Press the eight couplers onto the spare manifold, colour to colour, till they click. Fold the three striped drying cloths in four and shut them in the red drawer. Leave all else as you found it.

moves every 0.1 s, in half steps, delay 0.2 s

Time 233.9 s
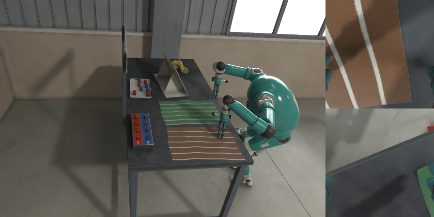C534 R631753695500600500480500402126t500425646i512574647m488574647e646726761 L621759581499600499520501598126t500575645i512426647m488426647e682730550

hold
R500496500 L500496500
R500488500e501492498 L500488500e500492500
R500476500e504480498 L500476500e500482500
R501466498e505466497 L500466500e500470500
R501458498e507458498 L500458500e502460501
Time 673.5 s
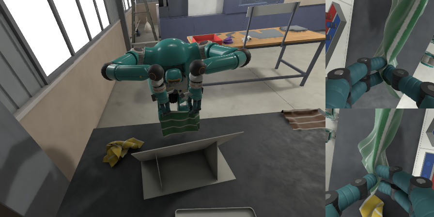C538 R492631410510600500533497406000t500488643i512502645m488503645e422583448 L528631411493600494466503594000t500512644i512499645m488499644e595581455

hold
hold
hold
hold
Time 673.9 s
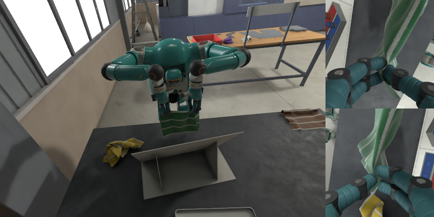C538 R492631410510600500533497406000t500488643i512502645m488503645e422583448 L528631411493600494466503594000t500512644i512499645m488499644e595581455

hold
hold
hold
hold
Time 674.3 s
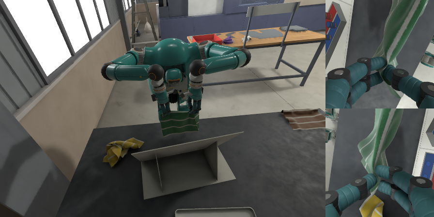C538 R492631410510600500533497406000t500488643i512502645m488503645e422583448 L528631411493600494466503594000t500512644i512499645m488499644e595581455

hold
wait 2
R500500492 L500500492
R499500480 L499500480
R499500468 L499500468
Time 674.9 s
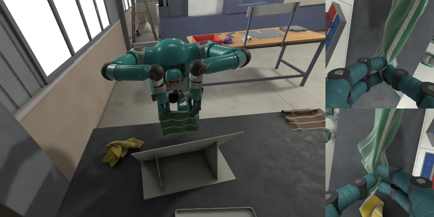C538 R492631410510600500533497406000t500488643i512502645m488503645e423583448 L528631411493600494466503594000t500512644i512499645m488499644e594581455

R500502462 L498500462
R500506460 L500504460
R500510464 L500510462
R501516474 L499516472
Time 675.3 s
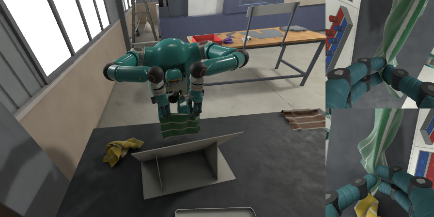C538 R491631403510600501533497406000t500488643i512502645m488503645e427583447 L528631404494600494466503594000t500512644i512499645m488499644e590582453

R501522486 L499522486
R500526502498500500500 L500526504
R499526516 L499526518
R499526528 L501526528
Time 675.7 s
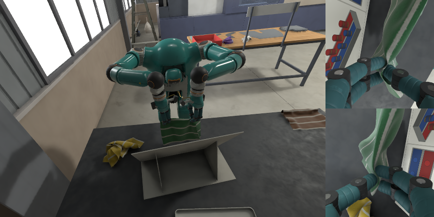C538 R491635398509600500534497406000t500488643i512502645m488503645e429586446 L528635399494600494466503594000t500512644i512499645m488499644e588584452

R499526532 L501526532500500502500
R499528532 L501526534
R501528532 L499526534
R499528532 L499530532
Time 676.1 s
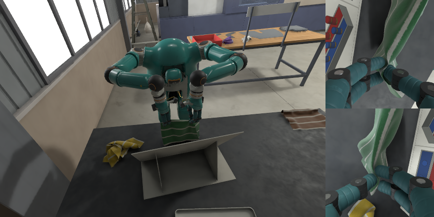C538 R491641404510600500534496406000t500488643i512502645m488503645e424589447 L528640405493600494466503594000t500512644i512499645m488499644e593587453

R499528532e482506505 L499530532
R499530532 L501528532
R499530532 L501528532
R499528530 L499528532
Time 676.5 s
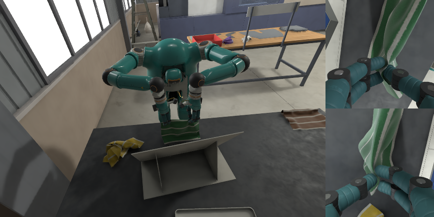C538 R491648411510600500534496406000t500488643i512502645m488503645e420591448 L527647412493600494466503594000t500512644i512499645m488499644e596590455

R499528530 L499530532
R499530530 L501530530
R499530530 L501530530
R499530530 L499530530
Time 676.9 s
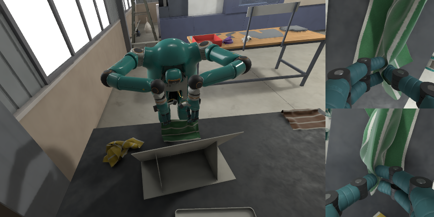C538 R491654418510600500534496406000t500488643i512502645m488503645e417594450 L527653419493600494466503594000t500512644i512499645m488499644e599593456

R499530530 L499528530
R499530530 L501530532
R499530532 L501530532
R499530532 L499530530
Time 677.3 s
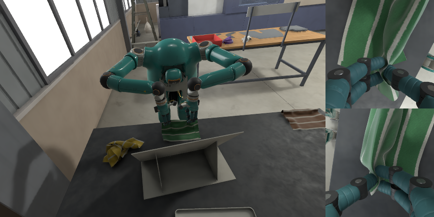C538 R491660425510600500534497406000t500488643i512502645m488503645e415598451 L527660426493600494466503594000t500512644i512499645m488499644e601596457

R497530530 L499530530
R499530530 L499528530
R499528530 L501528530
R499524524 L501524526
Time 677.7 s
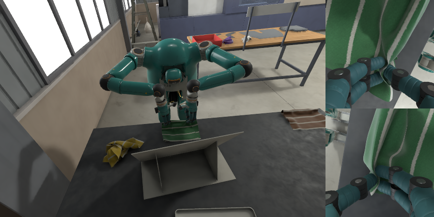C538 R491667432510600500534497406000t500488643i512502645m488503645e413602452 L527666433492600494466503594000t500512644i512499645m488499644e603600458

R499516516500502502500 L499516518
R500510510 L500508508
R500504504500500500500 L500504504
hold
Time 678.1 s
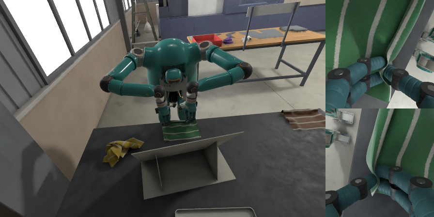C538 R491671436509600500533497406000t500488643i512502645m488503645e413604452 L527670437492600494466503594000t500512644i512499645m488499644e603602458

L500502500500500498500
hold
hold
hold
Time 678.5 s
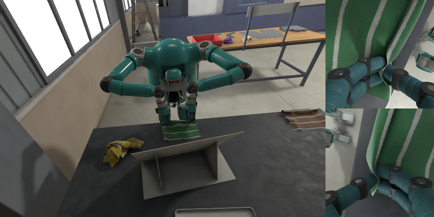C538 R491672437510600500533497406000t500488643i512502645m488503645e413604452 L527671438493600494466503594000t500512644i512499645m488499644e603602458

hold
L500500500
Rm500482491
Rt500513494i500492494m500492495 Lt500486492i500509494m500506495
R500498498t500495500i500512500m500512501 L500498500t500504499i500487500m500486501
R500496498t500482503i500526501m500523502 L500496500t500518502i500478501m500473502
R500496500t500478503i500529501m500527502 Lt500522503i500471502m500473503
Ri500521501 L500498500m500479501
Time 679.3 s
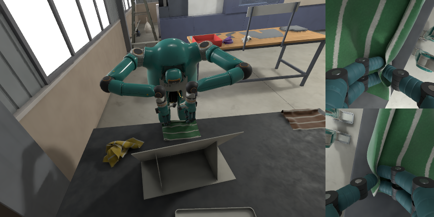C538 R491671436509600500533497406010t500484643i512511645m488511645e413604452 L527670438493600494466503594009t500516643i512490645m488489645e603602458

Rt500493500i500510500m500510500 Lt500507500i500488500m500491500
Rt500499500i500502500 Li500496500
hold
R500498500t500498500i500502500m500503500 L500498500t500502500i500498500m500497500
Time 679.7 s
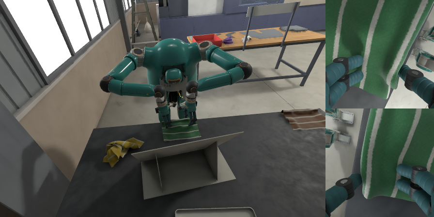C538 R491671436509600500533497406046t500468645i512531646m488531646e413603452 L527670438493600494466503594045t500532645i512469647m488470646e603602458

R500484500 L500486498
R498470498m500502500 L502470498i500498500
R488456489498502502500e494466500 L504458496500504500500
R477450483498504504500e488460503 L506454492500506498500
R467448475500508506500 L509456488502508496500
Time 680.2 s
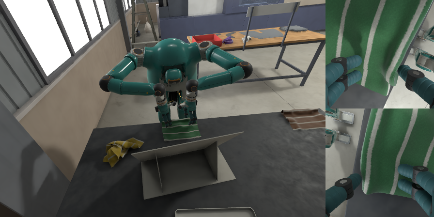C538 R490667436509600500533497406049t500466645i512532646m488533646e412600452 L527666437493600494467504594049t500534645i512467647m488467646e604599458

R461452470500510506500 L509460486502512494500
R459454468500510506500 L511462486502512494500
R457454466498510506500 L511462486502512494500
R457456466498508506500 L511464486500512494500
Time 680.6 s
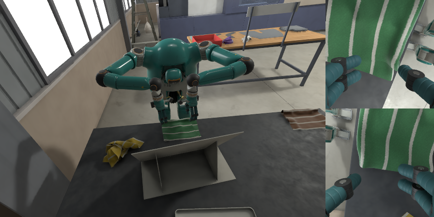C538 R483656430505600498527497404050t500466645i512533646m488533646e408592454 L529656435496600495474503596049t500534645i512467647m488467646e603593458

R455460466498508506500 L511466486500512494500
R453466464500504504500 L513470487502512496500
R450472462500498502500 L513476487500510498500
R446478462500494502500 L512482489500508500500
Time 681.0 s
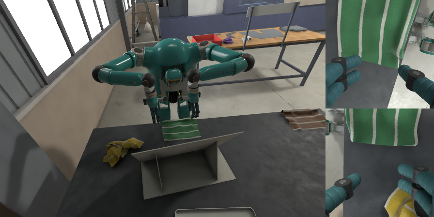C538 R473646423501600496521496402050t500466645i512533646m488533646e404587457 L531649432500600496482503598049t500534645i512467647m488467646e603588458

R443484464500492500500 L512482491500508500500
R444486462500490500500 L512484491500510500500e508484504
R444484460500492500500e483488513 L512484489500510500500
R444484462500492500500e485486513 L514484489500508500500
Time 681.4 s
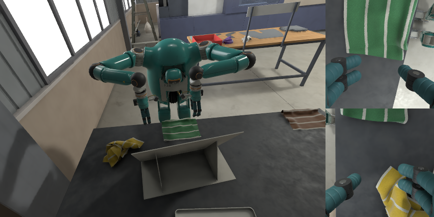C538 R461642415501600497526497403050t500466645i512533646m488533646e399586460 L534644430500600497489503599049t500534645i512467647m488467646e604586459

R445482464498492500500 L514484491500508500500
R455490470500492500500 L510490492500506500500
R467492477 L506492494500504500500
R483496487500498502500 L504494496
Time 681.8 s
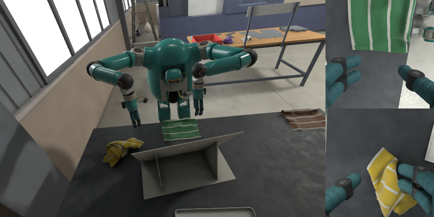C538 R449638406501600497532496405050t500466645i512533646m488533646e396584462 L537641427500600497496503600049t500534645i512467647m488467646e606584460

hold
hold
hold
hold
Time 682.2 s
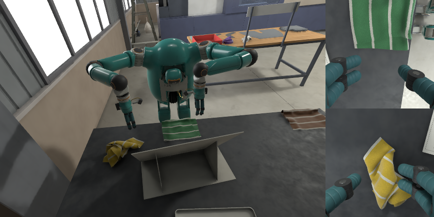C538 R446638404501600497534497406050t500466645i512533646m488533646e396583462 L538640427500600497497503600049t500534645i512467647m488467646e606583460

hold
B500498500
B501495500
B501490500
B501486500
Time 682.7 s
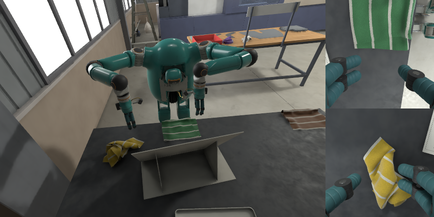C538 R445637404501600497533497406050t500466645i512533646m488533646e396583462 L537640427499600497497503600049t500534645i512467647m488467646e605583460

B502482500
B502479500
B503475499
B503472499
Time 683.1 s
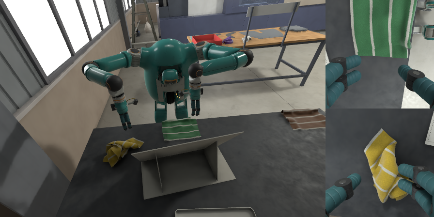C538 R438638403501600497533497406050t500466645i512533646m488533646e388583461 L530640426500600497497503600049t500534645i512467647m488467646e598583459

R498500500 B503470500
B503468500
B504465500
B504463499
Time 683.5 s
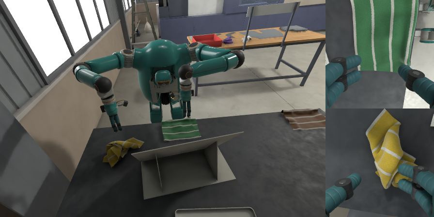C538 R424638401501600497533497406050t500466645i512533646m488533646e375583460 L517640424500600497497503600049t500534645i512467647m488467646e585584457

B504463499
B504462499
B504462500
B504462500
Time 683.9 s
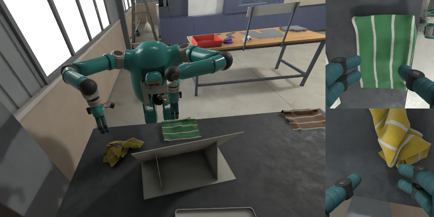C538 R408638399501600497533497406050t500466645i512533646m488533646e359583457 L500640421500600497497503600049t500534645i512467647m488467646e568584454

B504463500
B504463499
B503465499
B503467500
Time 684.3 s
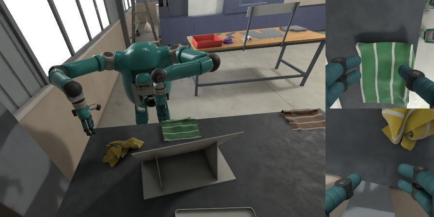C538 R392638397501600497533497406050t500466645i512533646m488533646e342583455 L484640419500600497497503600049t500534645i512467647m488467646e552583452

B503470500
B503472500
B503475499
B502478500
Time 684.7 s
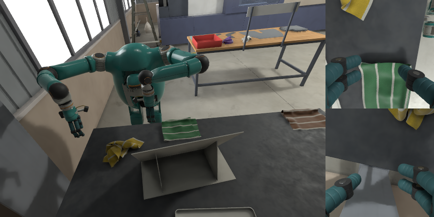C538 R378638395501600497533497406050t500466645i512533646m488533646e329583454 L470640417500600497498503600049t500534645i512467647m488467646e539583450

B502482500
B501486500
B501490500
B501494500
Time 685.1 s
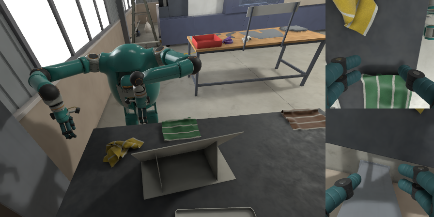C538 R370638394501600497533497406050t500466645i512533646m488533646e321583453 L462640416500600497498503600049t500534645i512467647m488467646e530583449

hold
hold
hold
hold
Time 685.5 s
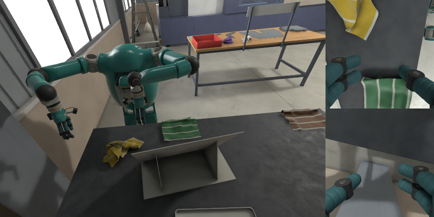C538 R368638394501600497533497406050t500466645i512533646m488533646e319583452 L460640416500600497498503600049t500534645i512467647m488467646e529583448

hold
L496504498500492500500t500495500i500505500m500504500
L494508496500484500500
L490512494500478500500t500495500i500505500m500504500
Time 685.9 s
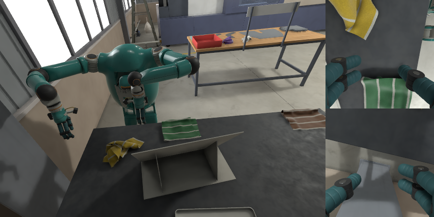C538 R368638394501600497533497406050t500466645i512533646m488533646e319583452 L460640416500600497495503600048t500533645i512468647m488467646e529584448

L488514492500470500500t500496500i500504500m500504500
L486516491500466498500t500496499i500503499m500502500
L486518491500466498500t500488497i500509498m500509499
L486518492500468500500t500497500i500502500m500502500
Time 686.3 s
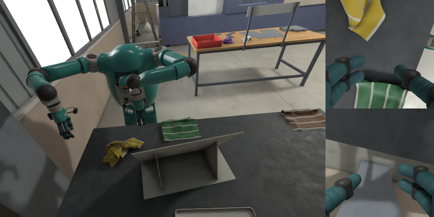C538 R368638394501600497533497406050t500466645i512533646m488533646e319583452 L458643414501600497475503597037t500527645i512473647m488472646e526585447

L486516491500468500500t500502501i500499501
L486516492500466500500
L486516492500466500500t500504501
L486518491500466500500
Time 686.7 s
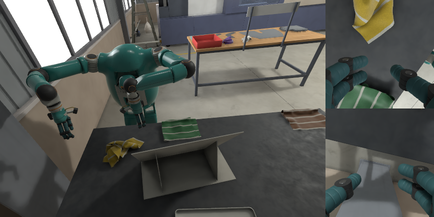C538 R368638394501600497533497406050t500466645i512533646m488533646e319583452 L455647412501600497451503587033t500525645i512475647m488475646e522587445

L486518491500468500500
L488518492500468498500
L486516491500466498500
L486516490500466500500
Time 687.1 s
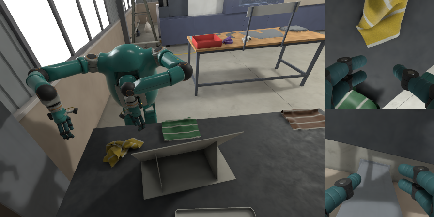C538 R368638394501600497533497406050t500466645i512533646m488533646e319583452 L452651410502600498431503573035t500527646i512474647m488474646e519589443

L486516490500468500500
L486516491500468500500
L486516492500468500500
L490514494500474500500
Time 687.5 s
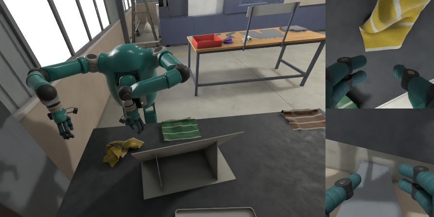C538 R368638394501600497533497406050t500466645i512533646m488533646e319583452 L449654408503600499415503553035t500527646i512474647m488474646e515591441

L492510496500480500500
hold
hold
hold
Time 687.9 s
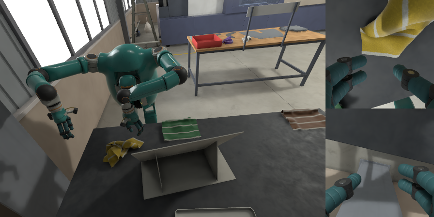C538 R368638394501600497533497406050t500466645i512533646m488533646e319583452 L447657407503600499408503540035t500527646i512474647m488474646e513593441

hold
hold
L502500500
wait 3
L500508498
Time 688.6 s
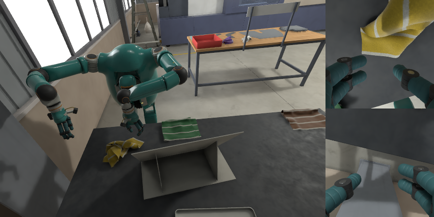C538 R368638394501600497533497406050t500466645i512533646m488533646e319583452 L448656407503600499408503540035t500527646i512474647m488474646e513592441

L502516496
L504528496500502500500
L506534496498504500500
L506538494
L504538494500502500500
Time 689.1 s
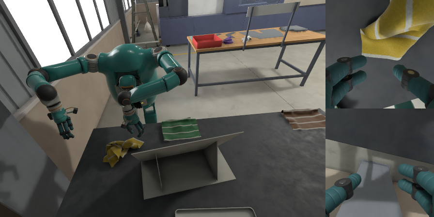C538 R368638394501600497533497406050t500466645i512533646m488533646e319583452 L448661407503600499409503541035t500527646i512474647m488474646e513595441

L502540496
L500538496
L500530498
L500522498
